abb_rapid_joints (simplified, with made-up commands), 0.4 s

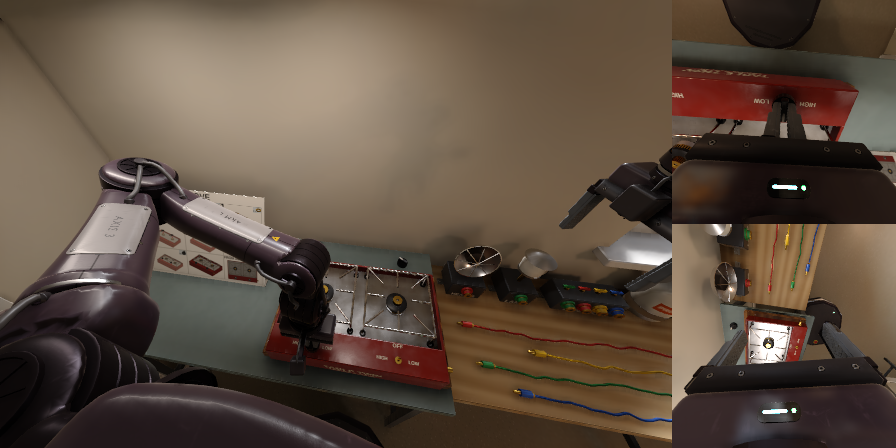R joints 155 31 -146 96 -74 49 -162, 489 -272 417, 0 0 -100, -90 -44 0, 110. L joints 90 46 -113 135 -74 -16 8, 289 154 107, 0 0 -100, -20 98 0, 9. Torso joints 781. Base. Camera 131 30 695, 66 26 -70, 36 -93 0
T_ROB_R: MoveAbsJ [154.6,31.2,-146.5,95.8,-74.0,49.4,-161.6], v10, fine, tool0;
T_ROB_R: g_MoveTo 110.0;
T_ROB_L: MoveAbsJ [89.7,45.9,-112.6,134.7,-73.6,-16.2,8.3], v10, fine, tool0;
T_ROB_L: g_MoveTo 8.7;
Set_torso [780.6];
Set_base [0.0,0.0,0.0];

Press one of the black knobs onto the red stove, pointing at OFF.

T_ROB_R: MoveAbsJ [154.4,31.1,-146.5,95.5,-74.0,49.5,-161.7], v10, fine, tool0;
T_ROB_L: MoveAbsJ [88.6,45.8,-113.1,133.7,-72.7,-17.3,7.3], v20, fine, tool0;
T_ROB_L: g_MoveTo 0.2;
Set_base [0.0,0.1,0.0];
